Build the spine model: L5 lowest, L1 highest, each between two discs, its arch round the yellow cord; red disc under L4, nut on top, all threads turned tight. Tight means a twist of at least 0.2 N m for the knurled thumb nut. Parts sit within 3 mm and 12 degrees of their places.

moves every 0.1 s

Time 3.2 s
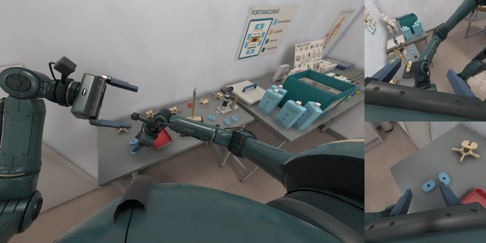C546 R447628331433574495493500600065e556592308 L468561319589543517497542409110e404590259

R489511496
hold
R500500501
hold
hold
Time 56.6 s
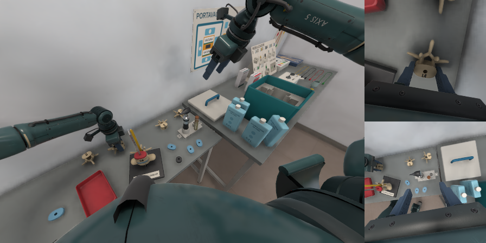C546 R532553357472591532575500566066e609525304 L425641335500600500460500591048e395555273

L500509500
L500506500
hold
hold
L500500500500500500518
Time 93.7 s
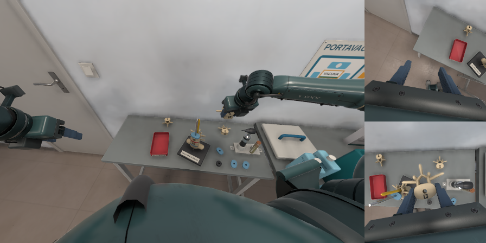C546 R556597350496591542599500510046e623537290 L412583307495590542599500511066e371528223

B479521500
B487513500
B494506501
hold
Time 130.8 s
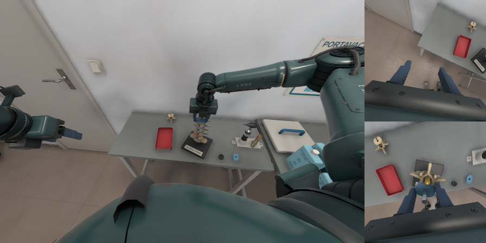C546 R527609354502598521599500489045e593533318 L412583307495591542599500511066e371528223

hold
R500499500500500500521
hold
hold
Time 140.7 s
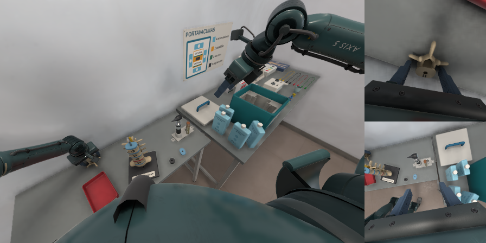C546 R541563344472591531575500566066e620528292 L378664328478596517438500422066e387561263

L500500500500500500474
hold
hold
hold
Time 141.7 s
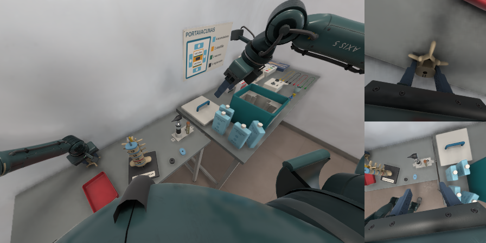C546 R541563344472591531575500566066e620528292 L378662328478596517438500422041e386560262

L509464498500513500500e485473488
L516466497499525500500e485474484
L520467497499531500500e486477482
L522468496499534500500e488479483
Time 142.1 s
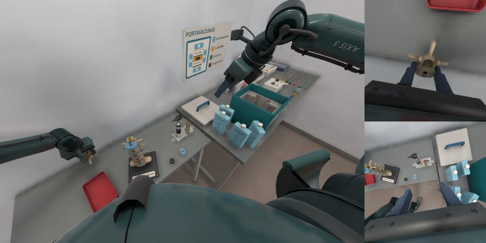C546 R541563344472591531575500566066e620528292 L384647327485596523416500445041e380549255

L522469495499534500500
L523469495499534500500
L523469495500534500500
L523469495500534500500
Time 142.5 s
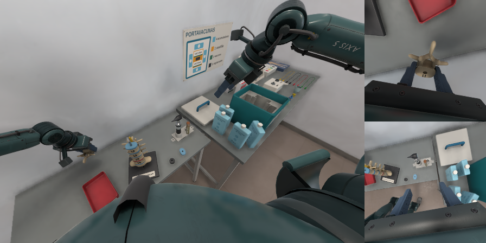C546 R541563344472591531575500566066e620528292 L394633325498596528400500494041e376542248

L523468495499535500500e496487489
L523468494499535500500e497487491
L523469493500535500500e498489493
L523469493500535500500
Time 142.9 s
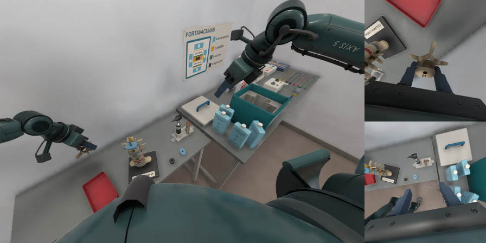C546 R541563344472591531575500566066e620528292 L404619323512596525411500545041e374536243

L523469494499534501500
L523469493499534501500
L523469493500534500500
L522468492500535500500e503490505
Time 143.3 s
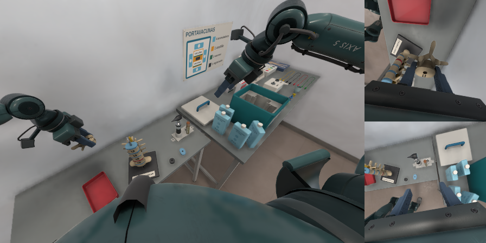C546 R541563344472591531575500566066e620528292 L414605319523596515445500583041e374533243

L521469493500534500500e504488507
L521469493499534500500e506488511
L521472492499534500500
L522474492500535500500
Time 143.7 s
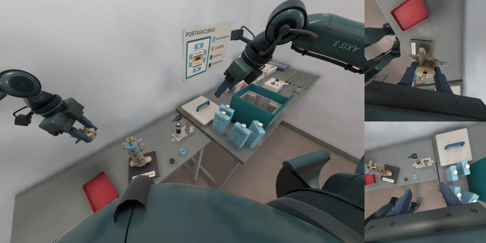C546 R541563344472591531575500566066e620528292 L423591316528596502493500600041e376528247

L522479492500535501500
L522484492500534501500
L522490492500534500500e511494518
L522495492499534500500e512495519
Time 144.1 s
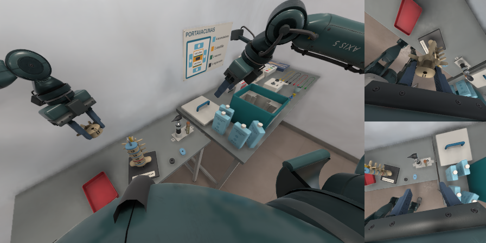C546 R541563344472591531575500566066e620528292 L433584312524596488545500589041e381526255

L523501492499534500500e513499521
L524506492500534500500e513501520
L524512492500534500500e514504521
L522515492500532500500e515505521
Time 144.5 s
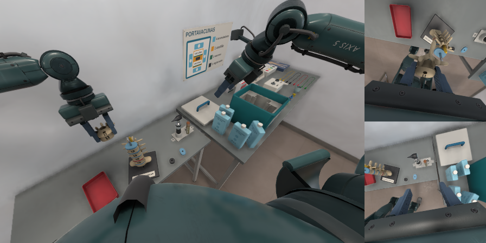C546 R541563344472591531575500566066e620528292 L443586309515596477583500556041e387526264

L519516493500527500500e514504518
L514514496500520500500
L508508498500511500500
hold
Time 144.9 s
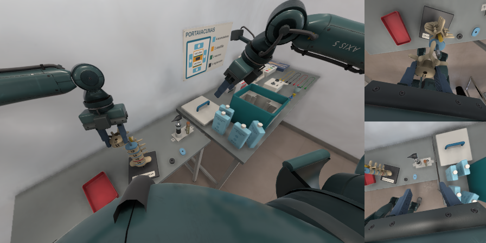C546 R541563344472591531575500566066e620528292 L449592307508596473596500528041e391528270

hold
L504500509
L509501517
L511502520
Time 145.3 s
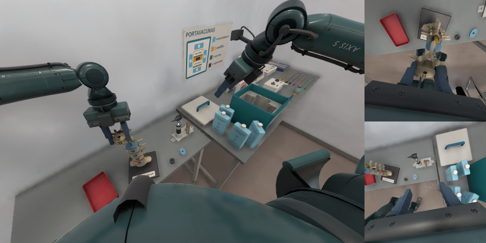C546 R541563344472591531575500566066e620528292 L451592310508596473596500527041e394529273

L509503517
L505503510
L501504504501499500500
L500504500
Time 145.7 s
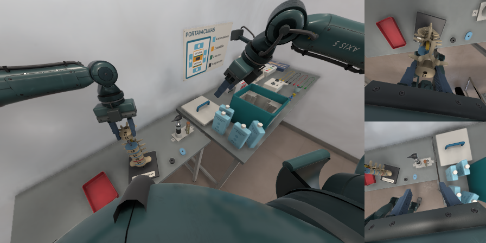C546 R541563344472591531575500566066e620528292 L454593315508596473596500527041e398530276

L500505499
L500505500
L500506500
hold
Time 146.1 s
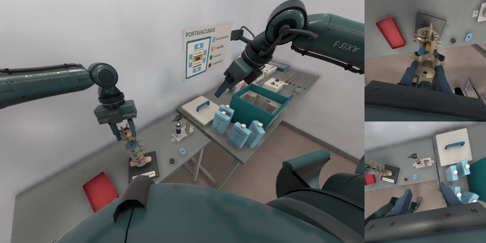C546 R541563344472591531575500566066e620528292 L454595315508596474596500528041e397531276

hold
L500500500
L501494499
L506491494
L511493489e502492500
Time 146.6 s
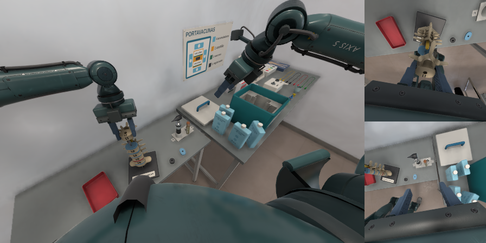C546 R541563344472591531575500566066e620528292 L455593314508596474596500528041e397530276

L514497486
L515499487
L509500492
L503500497
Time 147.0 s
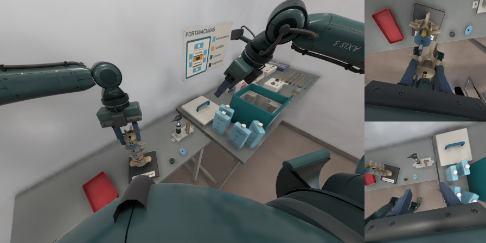C546 R541563344472591531575500566066e620528292 L460592309508596474596500528041e398528276

hold
hold
L492501506500501500500
L485501512
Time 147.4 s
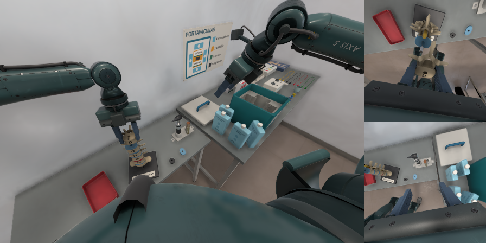C546 R541563344472591531575500566066e620528292 L458592311508596474596500527041e398528276

L483502514500501500500
L486502513
L492503508
L497504502
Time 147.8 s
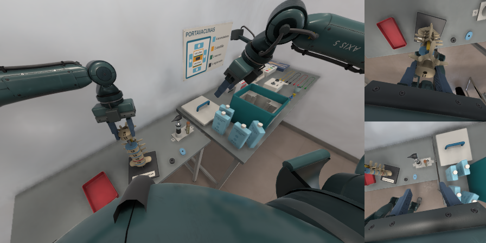C546 R541563344472591531575500566066e620528292 L453593315508596474596500527041e397530276

L500504500
L500505500
L500505500
L500505500
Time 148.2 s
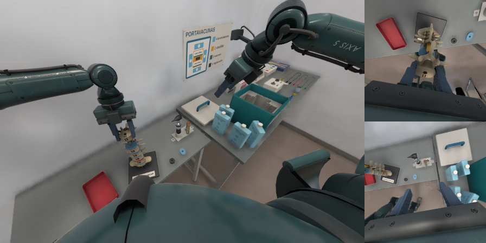C546 R541563344472591531575500566066e620528292 L453595315507596474596500527041e397531276

L500503500
hold
hold
L500509500e502501502
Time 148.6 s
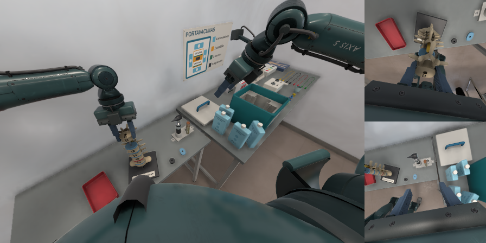C546 R541563344472591531575500566066e620528292 L453596315507596474596500527041e397531276

L500518500e501506502
L500522500e502508503
L500521501e502510503
L500515501
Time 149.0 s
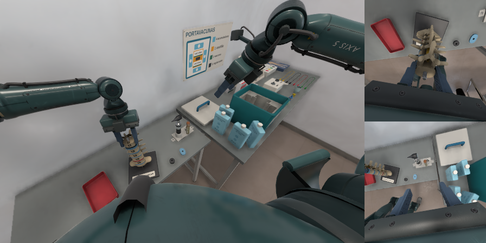C546 R541563344472591531575500566066e620528292 L453606315507596473596500527041e398535277

L500509501
L500505501
hold
hold
L500502501500500500525
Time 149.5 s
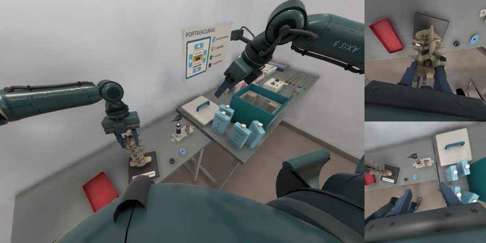C546 R541563344472591531575500566066e620528292 L453607315508596473596500527041e398536277

hold
hold
hold
L499499499
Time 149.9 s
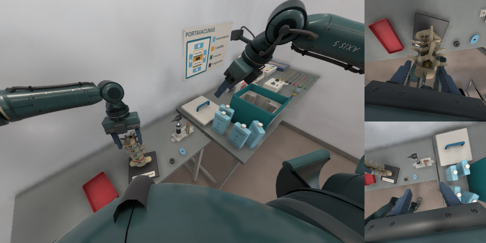C546 R541563344472591531575500566066e620528292 L453608315508596473596500527066e398536277

hold
hold
hold
R495513500499495499500 L503496490
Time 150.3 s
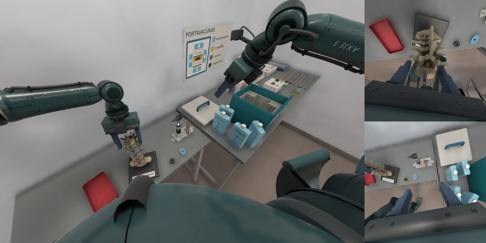C546 R541563344472591531574500567066e620528292 L453607314507596473596500527066e398536277

R488527499499489499500 L505492478501500501500
R483540499498484499500 L500487470504501501500
R481546499498481498500 L490483468508502502500e475483473
R479550499498479497500 L479478471512503503500e471479464
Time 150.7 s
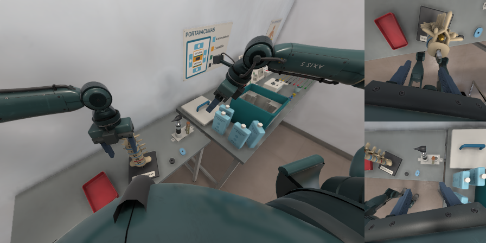C546 R533582344469593521555500583066e617531297 L451601301504598482597500525066e390532270

R479550498498479497500 L469477477515504504500e469482456
R479550498498480497500 L463477483517504504500
R479550499499480498500e478509523 L460477489519504504500
R480550499499480498500e475510523 L458479499519504504500
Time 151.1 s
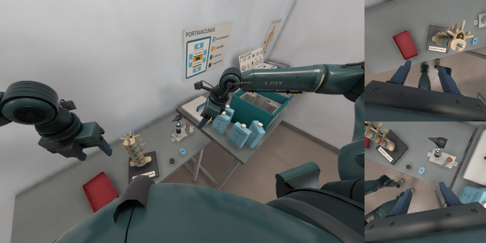C546 R524604344469595508526500596066e608534307 L435590296499599510598499519066e377526248

R480550499499480497500 L456481509519504504500
R480550499500480497500 L457485518518504504500
R480549499500480497500 L460488522517504503500
R481550499500479497500 L468491520514503503500
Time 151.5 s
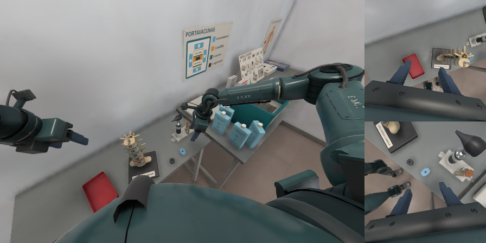C546 R517623343472596499500501600066e595542317 L419585302496594534599499513066e371531228

R481550499501479497500 L477494515510502502500
R481549500501480497500e464522513 L488497508
R481548500501481497500
R484539500501484498500
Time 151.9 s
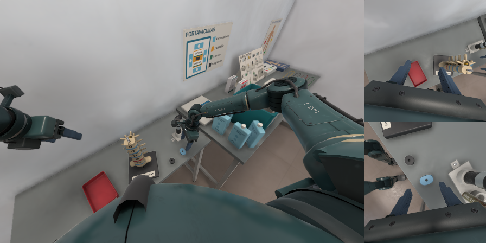C546 R508647343480598492466501594066e579553323 L412583306495591542599500511066e370532223

R489529499501488499500
R494514500501494500500 L501500500
R498504500
hold
hold
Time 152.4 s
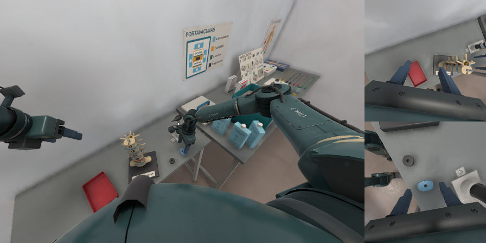C546 R505653343481598491458500591066e573558323 L412583306495591542599500512066e370532223

hold
hold
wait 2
R501509500500501500494
R501518500
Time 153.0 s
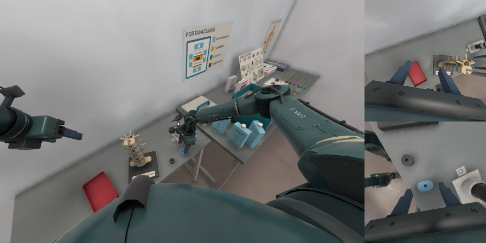C546 R506654343481598491459500591063e573559323 L412583306495591542599500512066e370532223

R500521499500501500500
R500520499
R499516499
R499511499
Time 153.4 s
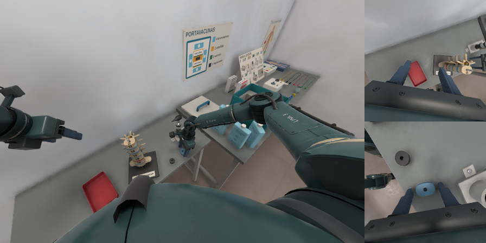C546 R506663343481598491460500592060e570564322 L412583306495591542599500512066e370532223

R499505500
R500502500
hold
L501501500
hold
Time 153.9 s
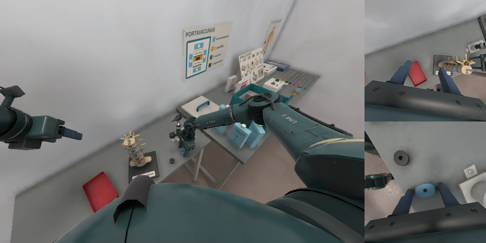C546 R506664343481598492460500592060e570565322 L413583306495591542599500512066e370532223

R500501500500500500482 L500500500
hold
hold
hold
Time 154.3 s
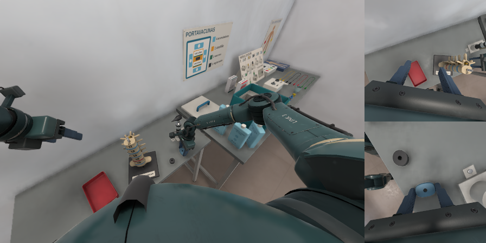C546 R505664343481598492460500592046e570565322 L413583306495591542599500511066e370532223

hold
hold
R500500499500500500496
hold
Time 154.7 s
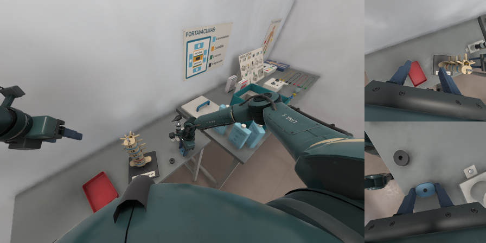C546 R506664343481598492460500592046e570565322 L413583306495591542599500512066e370532223

hold
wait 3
R499487499500501500505 L499487500
R497473496500503499500 L497472499
R493463490500511499500 L496459498
